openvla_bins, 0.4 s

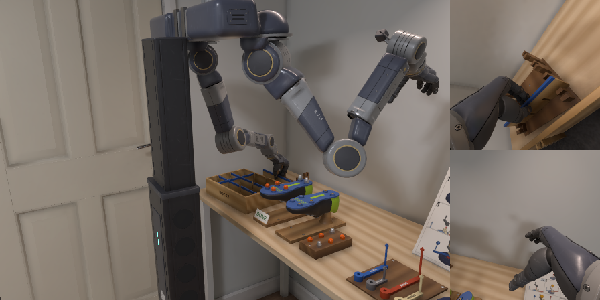R 525 -164 1109, 0 63 78, 89 -35 28, 96, tips 15 -12 123, 21 106 124, 4 106 125, -13 107 122, -28 104 102. L 248 125 1800, -13 83 54, -87 16 -47, 0, tips 15 -38 124, 24 -53 126, 6 -53 125, -10 -40 59, -21 -40 53. Base. Camera 664, -4 -96 -26

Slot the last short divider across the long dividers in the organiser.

128 128 128 128 128 128 255 128 128 128 128 128 128 128 128 128 128 128 128 128 128 128 126 93 119 128 128 128 0 128 128 128 128 128 128 128 128 128 128 128 127 128 127 127 128 128 128
